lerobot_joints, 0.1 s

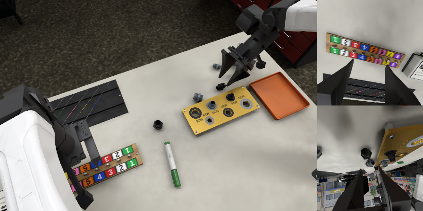R joints 3 31 85 59 40 -83, 467 -174 56, 0 76 -65, -100 2 2, 39. L joints -6 29 69 81 93 -9, 415 351 115, 1 5 -100, 5 100 5, 75. Camera 241 217 612, 42 -23 -88, -52 -85 -3
{"right_j1.pos": 3.4, "right_j2.pos": 31.4, "right_j3.pos": 85.4, "right_j4.pos": 59.1, "right_j5.pos": 40.4, "right_j6.pos": -82.7, "right_grip.pos": 52, "left_j1.pos": -5.7, "left_j2.pos": 29.1, "left_j3.pos": 69.4, "left_j4.pos": 80.9, "left_j5.pos": 93.0, "left_j6.pos": -8.8, "left_grip.pos": 100}

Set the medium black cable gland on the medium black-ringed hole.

{"right_j1.pos": 3.0, "right_j2.pos": 31.4, "right_j3.pos": 87.3, "right_j4.pos": 56.6, "right_j5.pos": 39.4, "right_j6.pos": -84.4, "right_grip.pos": 52, "left_j1.pos": -5.7, "left_j2.pos": 29.1, "left_j3.pos": 69.4, "left_j4.pos": 80.9, "left_j5.pos": 93.0, "left_j6.pos": -8.8, "left_grip.pos": 100}
